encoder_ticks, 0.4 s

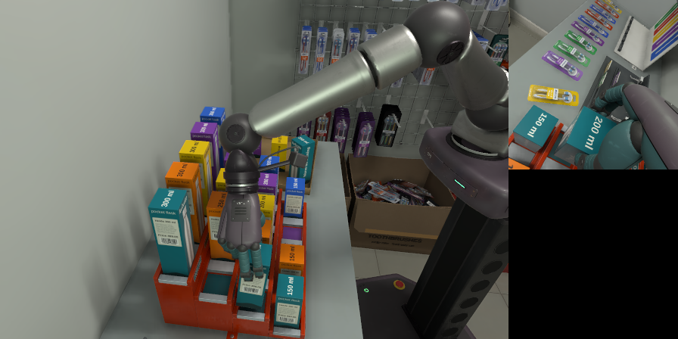R joints -18 58 -22 63 58 66 -90, 643 181 205, -15 -3 -99, 30 95 -8, 47, tips 15 14 124, 24 76 125, 6 77 125, -10 43 56, -22 42 51. Torso joints 798. Base. Camera 731 596 721, -16 -80 -59, -98 18 1
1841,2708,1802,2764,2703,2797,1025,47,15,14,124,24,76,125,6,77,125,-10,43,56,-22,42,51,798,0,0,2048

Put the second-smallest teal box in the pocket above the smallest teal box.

1833,2715,1789,2771,2717,2800,1007,33,16,33,121,24,67,124,6,67,123,-10,43,55,-21,42,51,798,0,0,2048
